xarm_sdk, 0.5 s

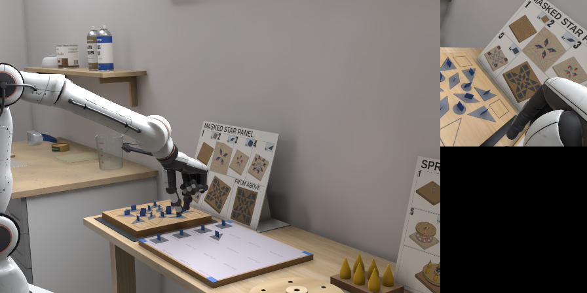R 611 -127 81, 10 3 -100, 99 9 10, 3, tips 22 49 176, 22 84 178, 9 62 105, -14 57 94, -31 56 84. Base. Camera -714 -1311 563, 78 61 -17, 61 -79 -3
arm.set_servo_cartesian([611.3, -126.7, 81.0, 174.4, -1.0, 95.0])
arm.set_gripper_position(18)
arm.move_thumb(21.5, 48.9, 176.4)
arm.move_index(22.3, 84.4, 178.2)
arm.move_middle(8.5, 61.6, 105.4)
arm.move_ring(-14.0, 57.1, 93.9)
arm.move_little(-30.6, 55.6, 84.2)
base.move(0.0, 0.0, 0.0)

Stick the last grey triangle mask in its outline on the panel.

arm.set_servo_cartesian([601.2, -212.0, 75.9, 174.0, -0.7, 76.7])
arm.move_thumb(21.3, 48.8, 176.4)
arm.move_index(22.1, 84.3, 178.2)
arm.move_middle(8.3, 61.5, 105.0)
arm.move_ring(-14.1, 57.2, 93.6)
arm.move_little(-30.5, 55.6, 84.0)
